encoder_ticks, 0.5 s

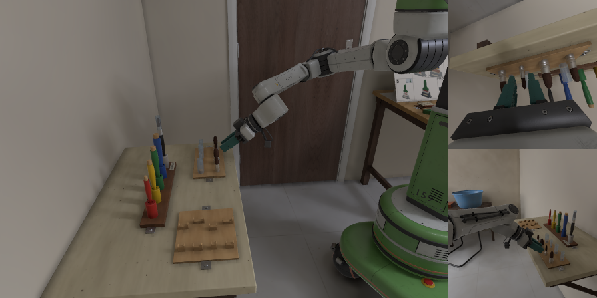R joints 102 77 -105 115 -154 54 -113, 738 -364 55, 65 -43 -63, 55 83 0, 26. Torso joints 388. Camera 1158 489 526, -39 -80 -46, -89 46 -4
3212,2930,855,3351,294,2657,768,26,388

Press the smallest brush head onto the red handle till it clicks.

3166,2901,855,3253,286,2615,750,0,389
